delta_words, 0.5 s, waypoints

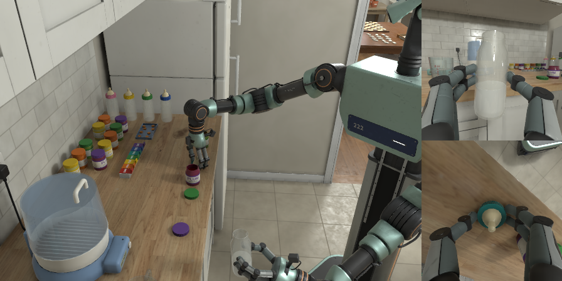R -57 826 1215, 0 100 0, 56 0 -83, 48, tips 0 -34 146, 12 31 146, -12 31 147. L 88 776 698, -90 -32 29, 29 5 96, 48, tips 0 32 145, 12 -33 146, -12 -32 146. Camera 1753, 0 51 86, 100 0 0

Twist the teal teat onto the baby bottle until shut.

R down 2 tipaway 0 close 20t500515497i500489498m500489498 L right 0 close 15t500477493i500520495m500520495
